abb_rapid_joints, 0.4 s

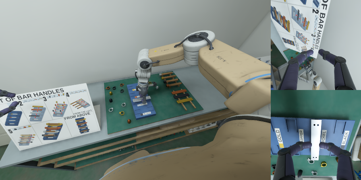R joints 90 26 -113 82 -67 3 -21, 426 -246 866, -1 0 -100, -98 20 1, 18, tips 0 -19 130, 0 16 131. L joints 120 71 -108 119 -46 6 -47, 463 274 1129, 55 -51 -67, 77 0 64, 14, tips 0 16 146, 0 -15 147. Torso joints 549. Base. Head -26 49. Camera 90 -32 1416, 59 -29 -75, -44 -90 0
T_ROB_R: MoveAbsJ [90.3,25.6,-113.3,82.4,-66.7,3.2,-21.2], vmax, fine, tool0;
T_ROB_R: g_MoveTo 17.6;
T_ROB_R: Set_thumb [0.0,-18.6,130.2];
T_ROB_R: Set_index [0.0,15.7,131.2];
T_ROB_L: MoveAbsJ [120.1,71.3,-108.1,119.5,-45.7,5.8,-46.7], vmax, fine, tool0;
T_ROB_L: g_MoveTo 13.8;
T_ROB_L: Set_thumb [0.0,15.6,145.8];
T_ROB_L: Set_index [0.0,-14.8,146.7];
Set_torso [549.2];
Set_base [0.0,0.0,0.0];
Set_head [-25.9,48.7];

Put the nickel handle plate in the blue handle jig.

T_ROB_R: MoveAbsJ [88.1,24.6,-113.8,80.4,-64.8,1.7,-22.0], vmax, fine, tool0;
T_ROB_R: g_MoveTo 2.9;
T_ROB_R: Set_thumb [0.0,-12.3,126.9];
T_ROB_R: Set_index [0.0,3.8,125.0];
T_ROB_L: MoveAbsJ [120.1,71.3,-108.1,119.4,-45.6,5.8,-46.8], vmax, fine, tool0;
T_ROB_L: g_MoveTo 13.7;
T_ROB_L: Set_thumb [0.0,15.7,145.8];
T_ROB_L: Set_index [0.0,-14.6,146.9];
Set_base [0.1,0.1,0.0];
